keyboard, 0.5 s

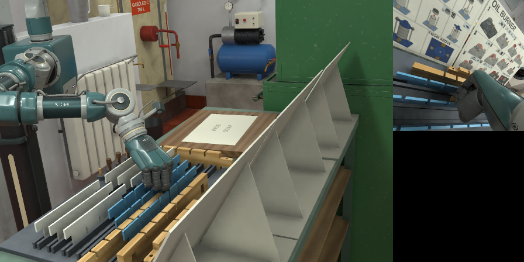R -118 488 967, 0 100 0, 69 0 -72, 0, tips 22 44 81, 17 48 125, 6 44 74, -10 40 66, -22 38 59. Base. Camera 551, -2 34 94, 100 7 0

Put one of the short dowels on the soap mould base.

> a5 f1 s11 index 1 -2 -1
